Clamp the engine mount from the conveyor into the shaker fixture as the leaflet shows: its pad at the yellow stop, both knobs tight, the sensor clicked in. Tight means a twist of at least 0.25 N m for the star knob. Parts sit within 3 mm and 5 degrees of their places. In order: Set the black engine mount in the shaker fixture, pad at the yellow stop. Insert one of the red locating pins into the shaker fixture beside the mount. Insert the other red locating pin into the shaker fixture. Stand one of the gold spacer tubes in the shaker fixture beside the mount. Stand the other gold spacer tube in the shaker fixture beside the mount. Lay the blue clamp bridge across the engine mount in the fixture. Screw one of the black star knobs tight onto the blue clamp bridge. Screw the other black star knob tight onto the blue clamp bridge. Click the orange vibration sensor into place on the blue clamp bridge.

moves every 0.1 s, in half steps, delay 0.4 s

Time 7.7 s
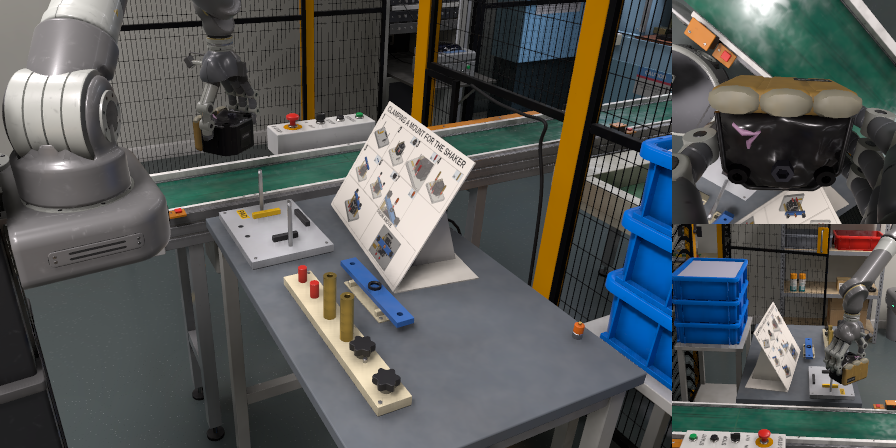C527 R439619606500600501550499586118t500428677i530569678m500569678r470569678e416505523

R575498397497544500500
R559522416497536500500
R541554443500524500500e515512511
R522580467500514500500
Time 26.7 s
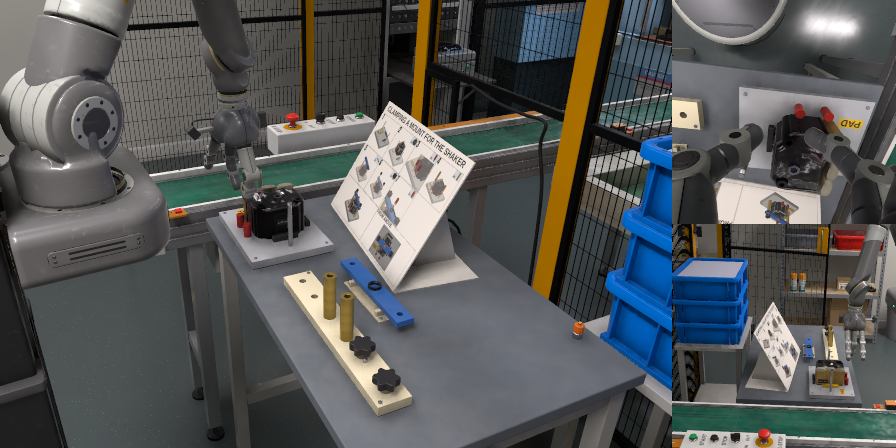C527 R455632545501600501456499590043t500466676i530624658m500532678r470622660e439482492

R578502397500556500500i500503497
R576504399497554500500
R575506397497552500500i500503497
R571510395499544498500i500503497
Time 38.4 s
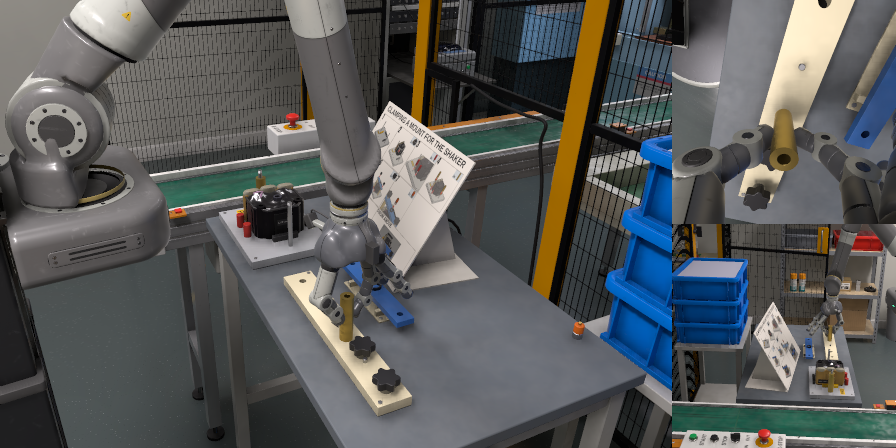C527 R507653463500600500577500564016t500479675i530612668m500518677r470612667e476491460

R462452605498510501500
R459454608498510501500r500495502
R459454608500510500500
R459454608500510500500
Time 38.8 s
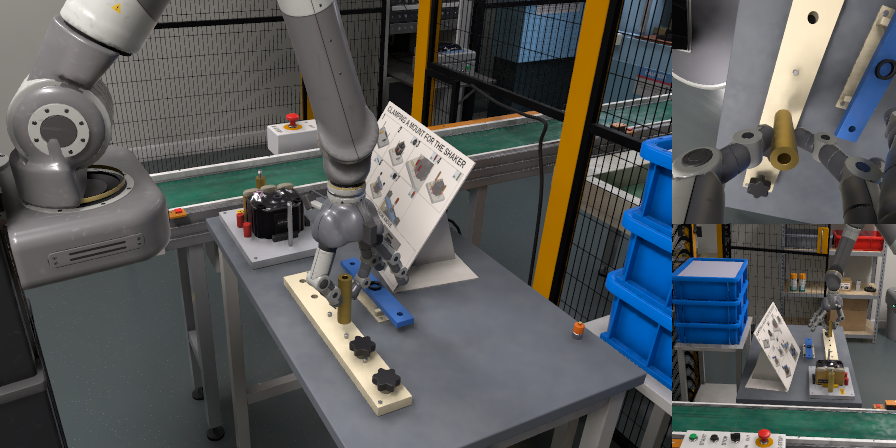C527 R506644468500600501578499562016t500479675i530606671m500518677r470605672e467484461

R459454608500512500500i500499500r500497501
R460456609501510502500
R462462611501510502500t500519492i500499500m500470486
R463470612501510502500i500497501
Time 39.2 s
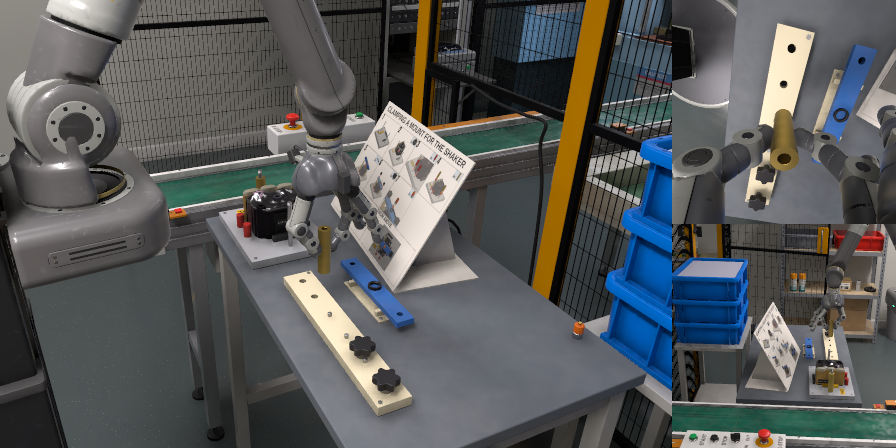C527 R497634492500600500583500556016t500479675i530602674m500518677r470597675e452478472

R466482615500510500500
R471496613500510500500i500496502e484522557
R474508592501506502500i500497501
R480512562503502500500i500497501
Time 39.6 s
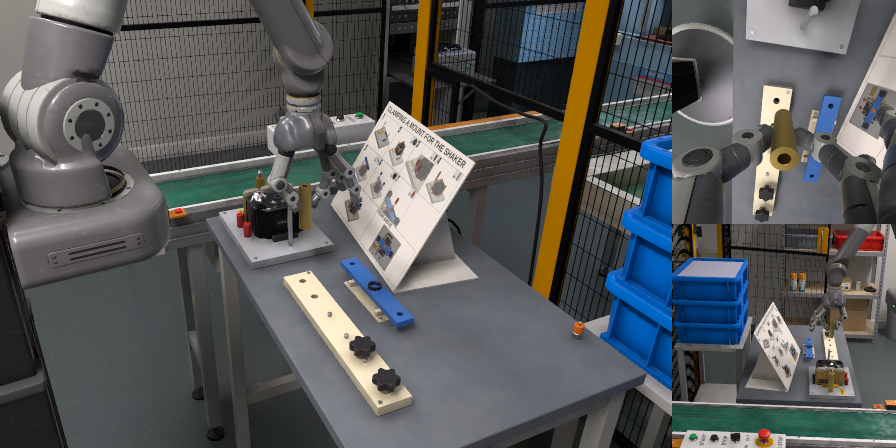C527 R487624517500600500588500548016t500479675i530600674m500518677r470595676e441476479

R490506530503502500500m500471486
hold
hold
hold
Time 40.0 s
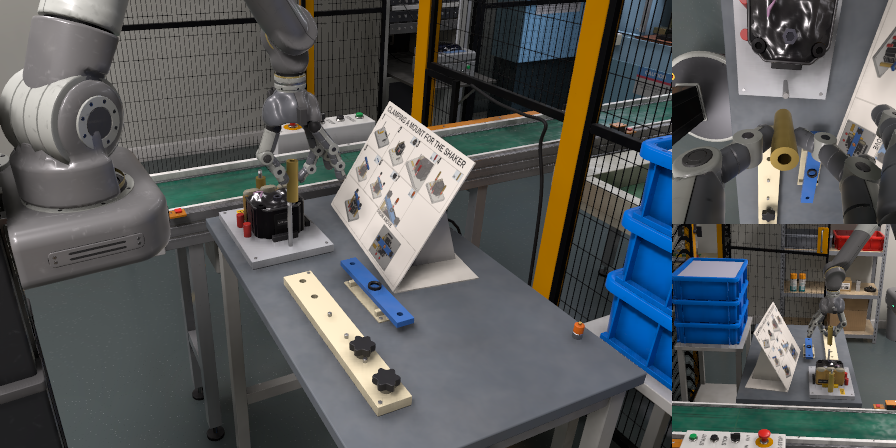C527 R480623541500600499591501542016t500479675i530596676m500518677r470594676e437481490

hold
hold
R499506498500500497500
R499512498502500496500
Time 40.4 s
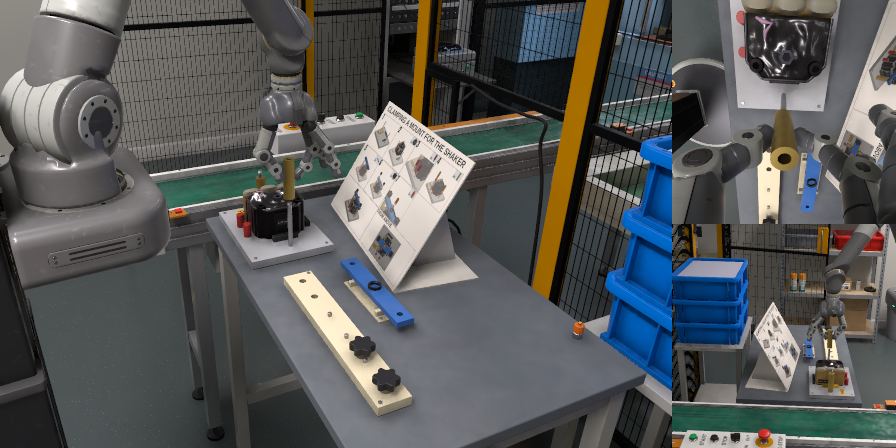C527 R479624545500600500591500541016t500479675i530594676m500518677r470594676e437482492

R499512498
R499510498502500499500
R502506499
hold
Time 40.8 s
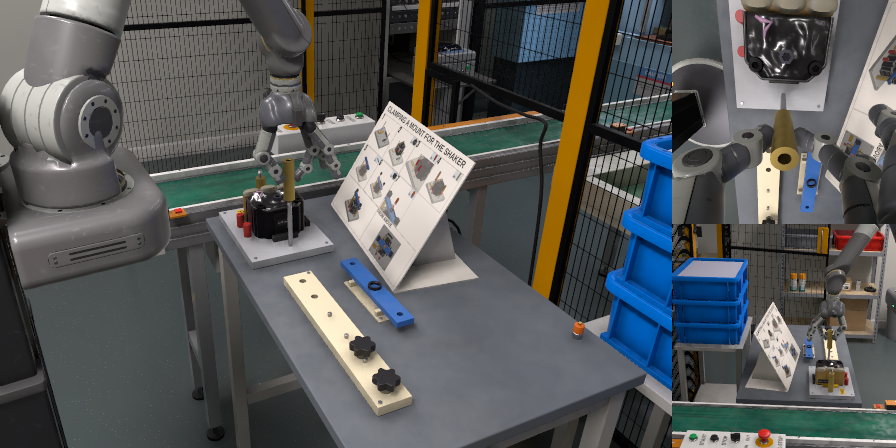C527 R479625544501600500591499541016t500479675i530594676m500518677r470594676e437482493

R500498500
hold
R500502500
R500524500
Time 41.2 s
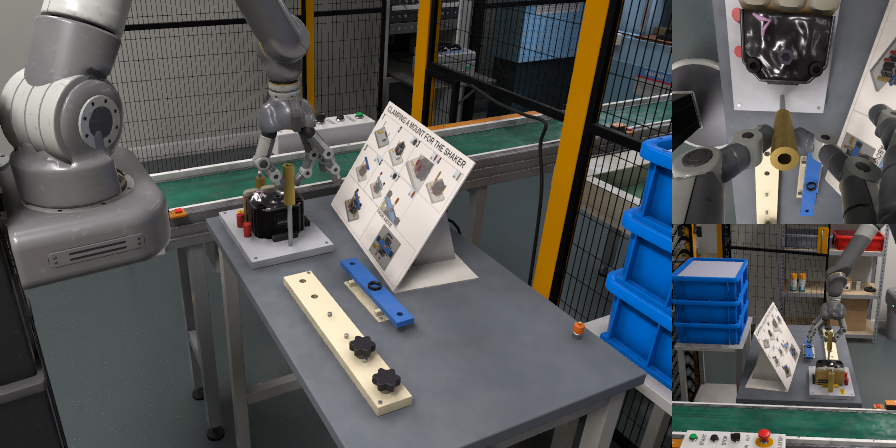C527 R479627544502600501591498541016t500479675i530594676m500518677r470594676e437483494

R500550500
R500566500
R500570500
R499568498
R499560498
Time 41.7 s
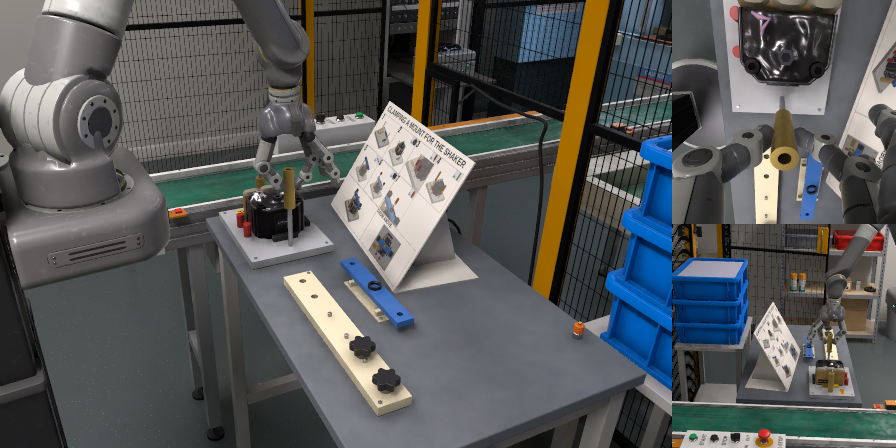C527 R479631544502600501591498541016t500479675i530594676m500518677r470594676e438484495

R502544499
R502528499
R499512498
hold
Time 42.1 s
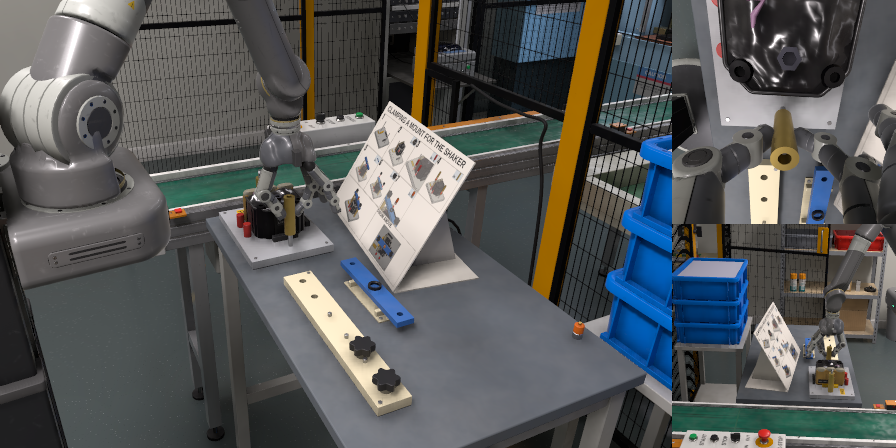C527 R478647544502600501591498541016t500479675i530594676m500518677r470594676e444492504

R500498500
hold
R500500500t500515494m500476489
Rt500507499m500490496
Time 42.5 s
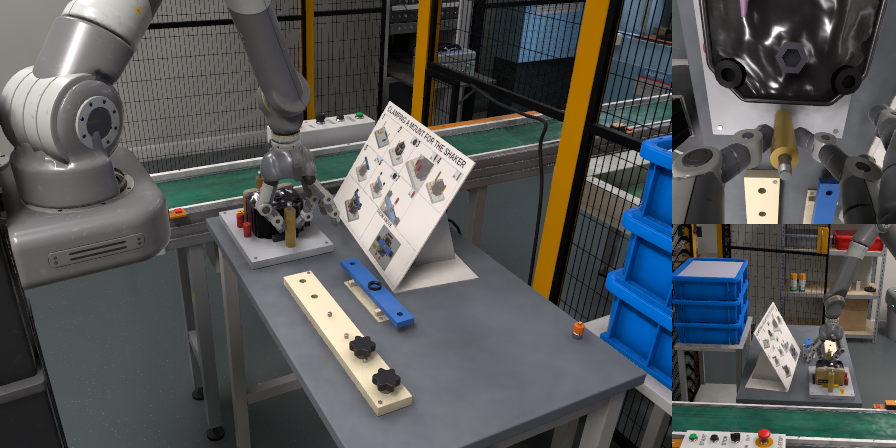C527 R479653544502600501591498541016t500479675i530594676m500518677r470594676e447497507

Rt500480508i500498501m500515506r500498501
Rt500450508i500497502m500549507r500497502
Rt500438502i500497502m500560504r500497502
Rt500450495m500544497
Rt500470492m500525494
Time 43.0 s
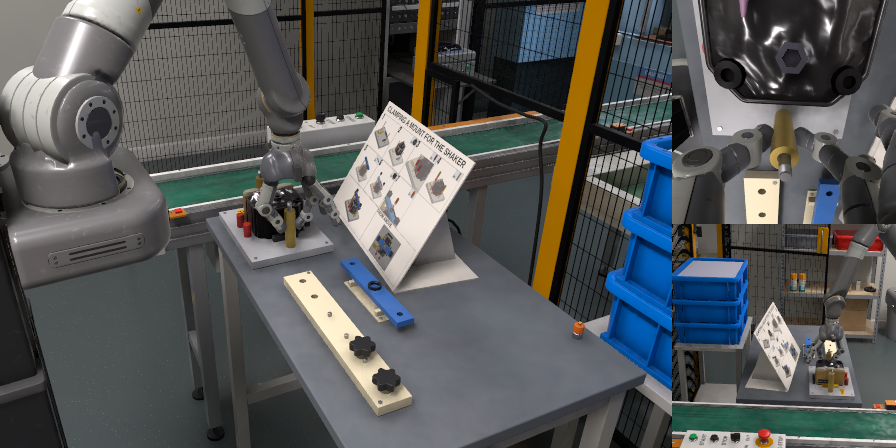C527 R479653544502600501591498541018t500478676i530594676m500519678r470594676e447497507

Rt500484494i500499500m500517494r500499500
Rt500491496
R500494500t500499498i500496500m500500498r500495500
R500466500t500509499i500488500m500489500r500488500
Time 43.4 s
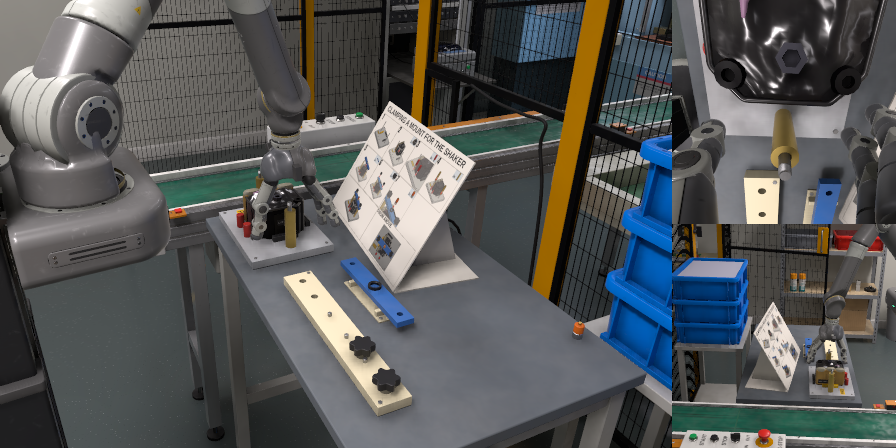C527 R479653544502600501591498541134t500419681i530591678m500577683r470591678e447497507

R500434500t500511500m500488500r500489500
R502418496t500510499i500490499m500489499r500490499
R508420488t500508499i500490499m500490499r500490499
R528446468t500506500i500489500m500489500r500489500
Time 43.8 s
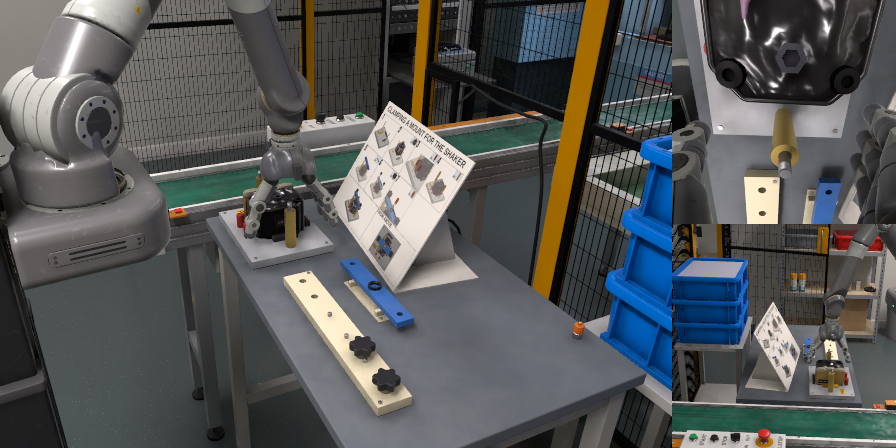C527 R479651544502600501591498541152t500411677i530587679m500586678r470587679e446497507

R549476446t500506500i500488500m500488500r500488500
R557498434497500503500t500507500i500488500m500488500r500488500
R560508432t500508499i500488500m500488500r500488500
R558510433t500509499i500488500m500488500r500488500
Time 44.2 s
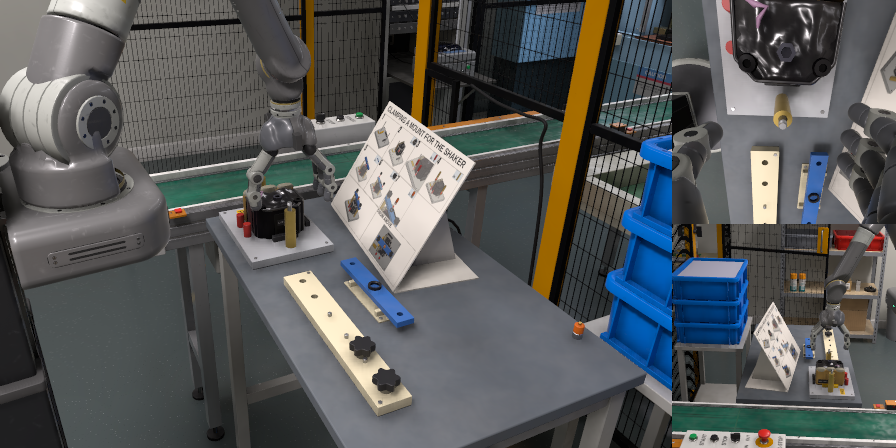C527 R480634543502600502591497542123t500424676i530572678m500570678r470572678e441487498

R558508433t500509500i500488500m500488500r500488500
R557508431498500501500t500510500i500488500m500488500r500488500
R558510433t500511500i500488500m500488500r500488500
R557514437t500511500i500490500m500495500r500490500
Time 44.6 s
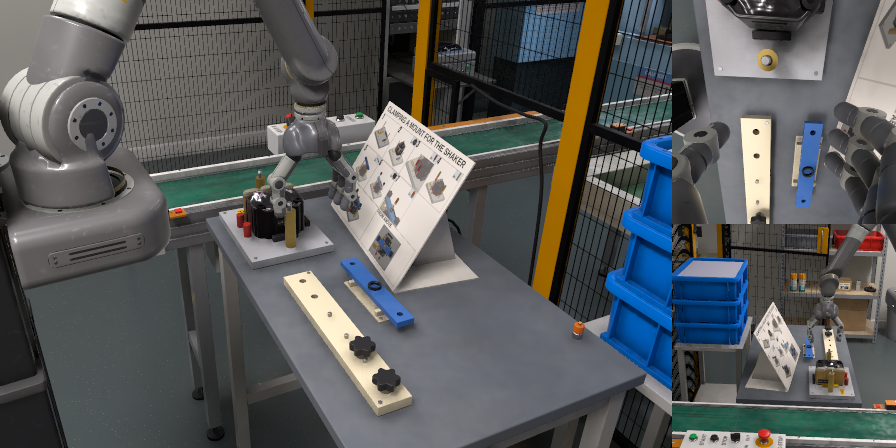C527 R493634528501600501591499542101t500432676i530557678m500556678r470557678e447485491

R553518443t500511500i500495500m500495500r500495500
R550526451500500500500t500512500i500496500r500497500
R545534460t500512500i500498500
R540540473t500502500i500497500m500498500r500497500
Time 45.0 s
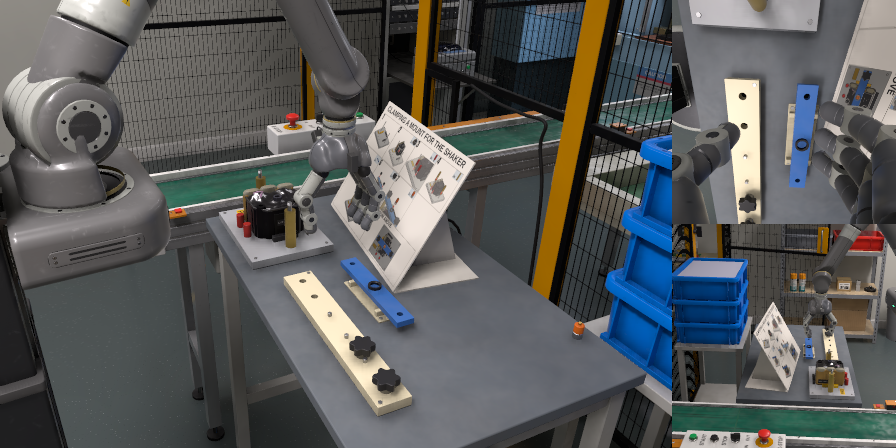C527 R506636513500600500591500542075t500443676i530543678m500541678r470542678e456486485

R534544481t500508498i500494499m500494499r500494499
R525548486t500502500i500499500m500499500r500499500
R518546490t500510498i500497499m500496499r500496499
R509528495t500502500i500503500m500502500r500503500
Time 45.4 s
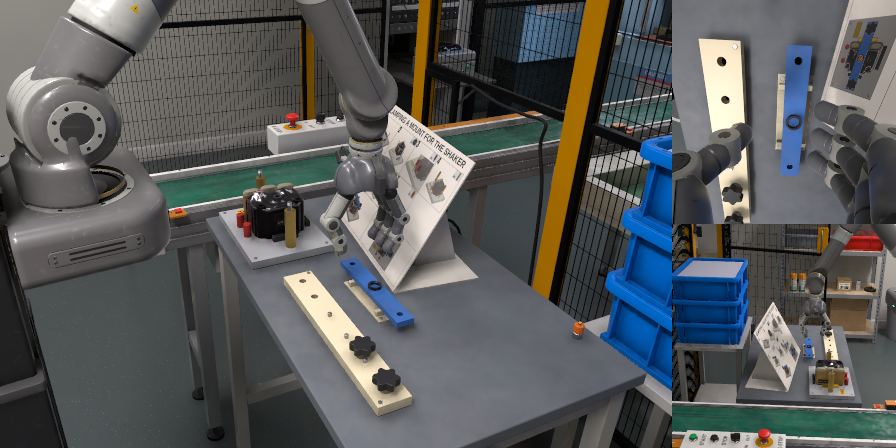C527 R517643503500600500591500542059t500456676i530538678m500538678r470538678e466490481

hold
Rt500498501
hold
R502504499t500503501i500496501m500497501r500496501
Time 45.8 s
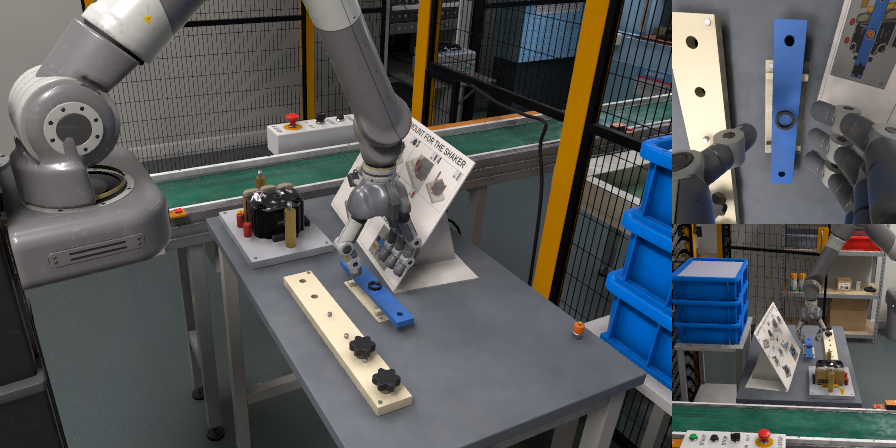C527 R522653500500600500591500542050t500461675i530534678m500535677r470534677e475498482

R502528499t500511500i500489500m500489500r500489500
R502552499t500512500i500488500m500488500r500488500
R503554500t500504500i500498500m500498500r500498500
R500540500t500506498i500497499m500497499r500497499
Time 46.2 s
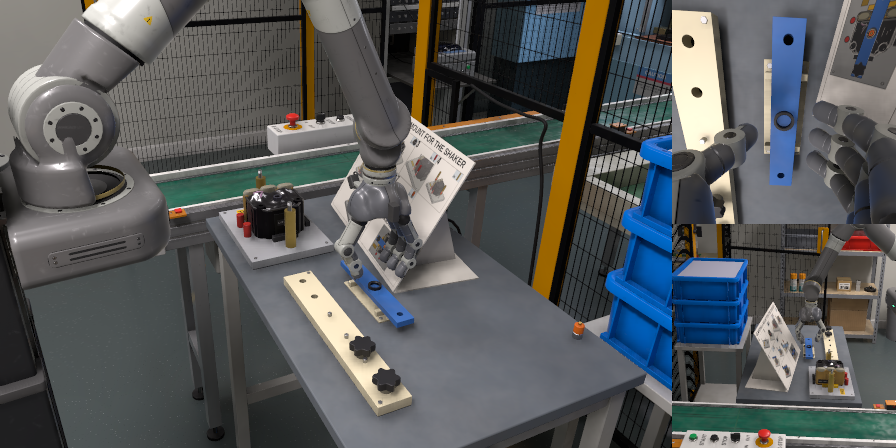C527 R522653501500600500591500542053t500460676i530537678m500537678r470537678e475499482

R498518501t500503500i500497500m500497500r500497500
R500504500t500499500i500495500
Rt500504499i500499500m500499500r500499500
Rt500514495i500495498m500495498r500495498
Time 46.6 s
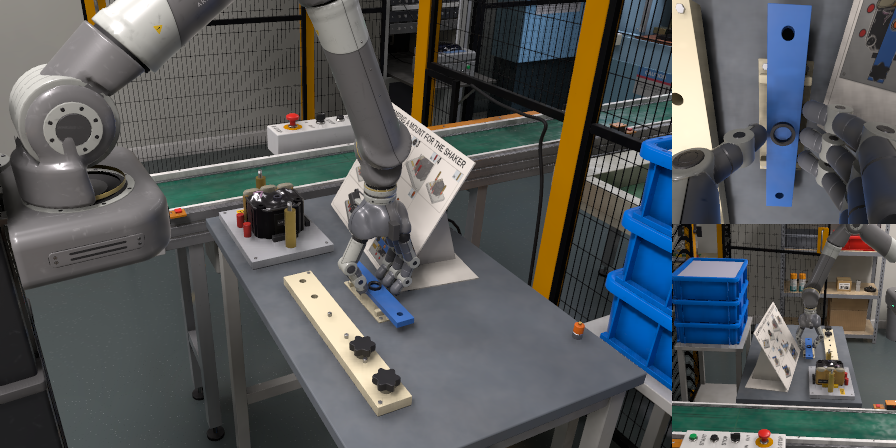C527 R522663500500600500591500542035t500470676i530528678m500528678r470528678e480505484

Rt500523492i500491497m500491497r500491497
Rt500523492i500489497m500489497r500490497
Rt500523492i500488497m500488497r500489497
R501496502r500488497
R500474500t500522492
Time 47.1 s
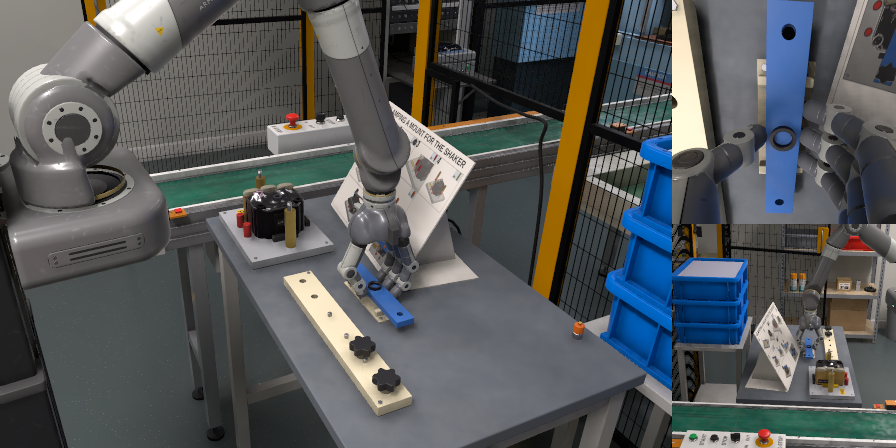C527 R522664500500600500591500542032t500471675i530526678m500526678r470526678e481507484

R497444503i500487496m500487496
R486416515
R473400529
R465396542
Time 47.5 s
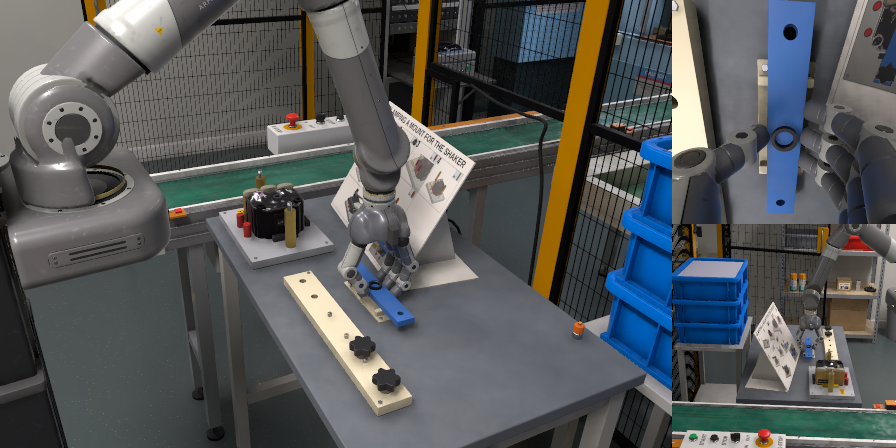C527 R522664500500600500591500542030t500473675i530527678m500527678r470527678e481507484

R456404550
R443430566
R432460583
R427484593
